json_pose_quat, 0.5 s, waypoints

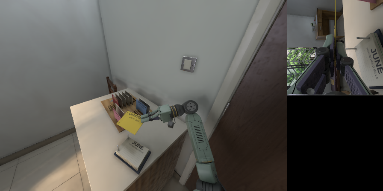R 625 92 176, -24 93 -29, 21 -24 -95, 1. Base. Camera 245 18 552, 85 17 -50, 20 -98 0
{"arm": {"position": [0.625, 0.092, 0.176], "rotation": [0.594, -0.788, -0.159, 0.032], "gripper": 0.001}, "base": [0.000, 0.000, 0.000]}

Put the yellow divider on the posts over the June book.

{"arm": {"position": [0.547, 0.063, 0.108], "rotation": [0.660, -0.732, -0.102, 0.133], "gripper": 0.000}}
